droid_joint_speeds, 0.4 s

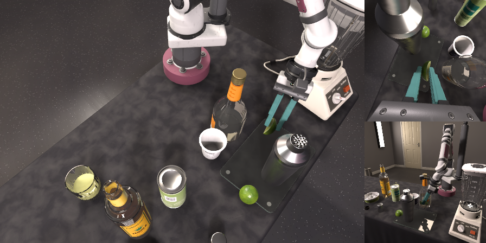R joints -48 29 114 -52 47 -83, 330 213 115, 35 -23 -91, -51 -86 2, 20. Camera 690 -48 723, -53 2 -85, 6 100 -1

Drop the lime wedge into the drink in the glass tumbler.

[0.31, -0.28, -0.28, 0.11, 0.80, -0.90, 0.77]
